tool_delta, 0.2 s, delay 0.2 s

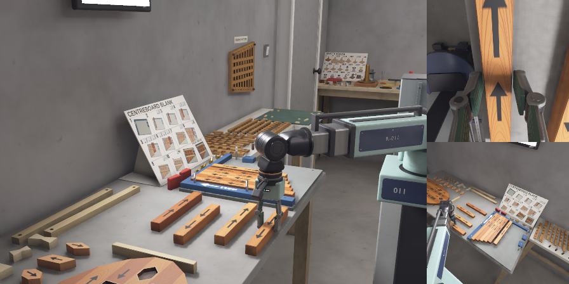R 155 551 1186, 0 100 0, -90 0 43, 36. Base. Camera 1440, 0 26 97, 100 0 0

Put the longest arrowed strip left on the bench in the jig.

R500500500500500500483 B500500500
